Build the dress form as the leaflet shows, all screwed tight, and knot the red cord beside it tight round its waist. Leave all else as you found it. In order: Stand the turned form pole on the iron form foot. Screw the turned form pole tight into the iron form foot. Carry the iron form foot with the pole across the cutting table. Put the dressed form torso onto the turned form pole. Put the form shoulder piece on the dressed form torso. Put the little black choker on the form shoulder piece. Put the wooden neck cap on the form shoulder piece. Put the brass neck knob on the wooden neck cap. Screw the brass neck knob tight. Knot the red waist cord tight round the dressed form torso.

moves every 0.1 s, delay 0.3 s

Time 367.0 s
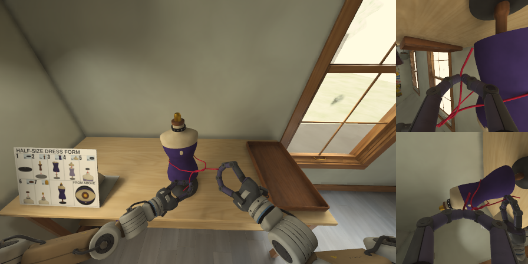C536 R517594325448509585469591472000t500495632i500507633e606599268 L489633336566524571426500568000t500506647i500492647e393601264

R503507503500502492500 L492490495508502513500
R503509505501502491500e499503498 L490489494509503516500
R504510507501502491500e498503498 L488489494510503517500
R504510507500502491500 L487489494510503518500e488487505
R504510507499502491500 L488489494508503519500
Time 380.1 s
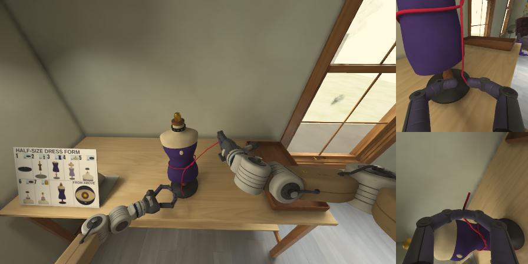C536 R521589355484534593530591472000t500495632i500507633e597573294 L471656341575524561563500422016t500517630i500485631e418617247

hold
L500498500
L499498500
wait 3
L504500501500498500500
L507502503500495500500
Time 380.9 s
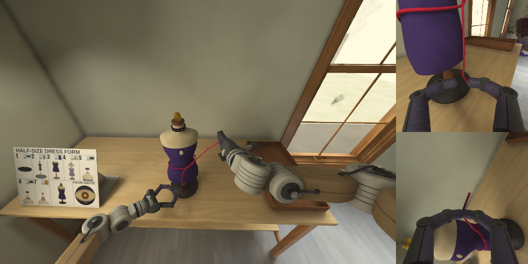C536 R521589355484534593530591472000t500495632i500507633e597573294 L471656341575524561563500422016t500517630i500485631e418617248

L509504504501493499500
L510504504501493499500
L510504505500494500500
L509503505500495500500
L508502505
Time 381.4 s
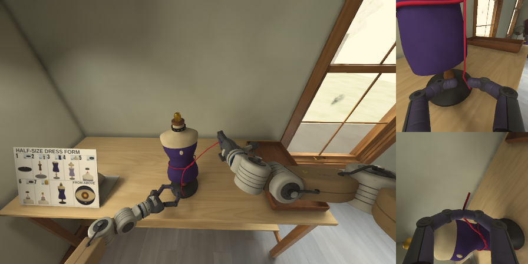C536 R521589355484534593530591472000t500495632i500507633e597573294 L474658343571523567569500427016t500517630i500485631e422618246

L506501506500498500500
L506500505
L505500504
hold
hold
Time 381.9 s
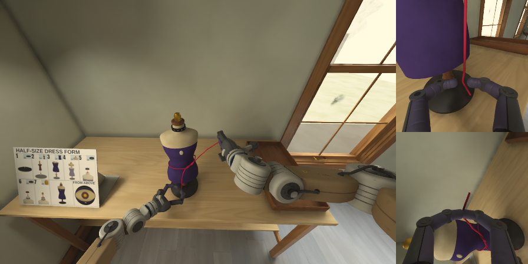C536 R521589355484534593530591472000t500495632i500507633e597573294 L478660347566523571573500432016t500517630i500485631e428618247

hold
L501499499t500494500i500505500
L502499500
Li500505500
Lt500496500i500505500
Li500505500
